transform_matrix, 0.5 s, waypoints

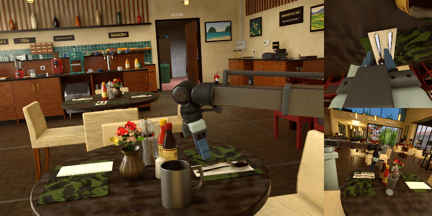R 160 -797 76, -18 18 -97, -71 -70 0, 34. Camera 1006 -338 415, -79 -58 -18, -58 81 -7
matrix: 0.678 -0.713 -0.181 0.160 -0.689 -0.701 0.182 -0.797 -0.257 0.002 -0.966 0.076; gripper: 0.034

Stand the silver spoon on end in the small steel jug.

matrix: 0.672 -0.719 -0.180 0.158 -0.695 -0.695 0.184 -0.800 -0.257 0.001 -0.966 0.023
